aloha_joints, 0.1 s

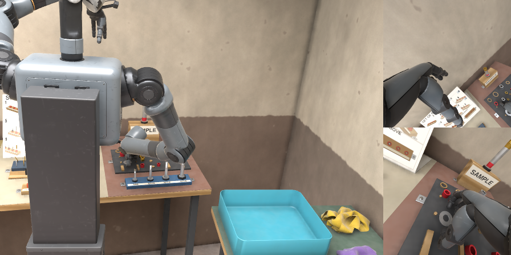R joints 12 31 -45 86 3 -45 59, 555 -154 0, 0 12 -99, 100 -3 0, 31, tips 17 14 108, 27 78 110, 6 44 75, -13 40 66. L joints 108 43 -68 72 -101 87 -128, 609 -21 575, 0 0 -100, -100 0 0, 96, tips 17 13 122, 29 -106 123, 6 -107 125, -18 -107 121. Torso joints 844. Camera -1084 -203 875, 92 -13 -38, -11 -99 9
[1.890, 0.753, -1.187, 1.253, -1.761, 1.520, -2.233, 1.00, 0.017, 0.013, 0.122, 0.029, -0.106, 0.123, 0.006, -0.107, 0.125, -0.018, -0.107, 0.121, 0.208, 0.536, -0.786, 1.508, 0.058, -0.783, 1.024, 0.32, 0.017, 0.014, 0.108, 0.027, 0.078, 0.110, 0.006, 0.044, 0.075, -0.013, 0.040, 0.066, 0.844]

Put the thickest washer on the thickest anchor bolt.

[1.890, 0.753, -1.186, 1.253, -1.761, 1.521, -2.233, 1.00, 0.017, 0.013, 0.122, 0.029, -0.106, 0.123, 0.006, -0.107, 0.125, -0.018, -0.107, 0.121, 0.206, 0.536, -0.785, 1.510, 0.056, -0.783, 1.025, 0.32, 0.018, 0.014, 0.108, 0.027, 0.079, 0.110, 0.006, 0.044, 0.075, -0.013, 0.040, 0.067, 0.844]
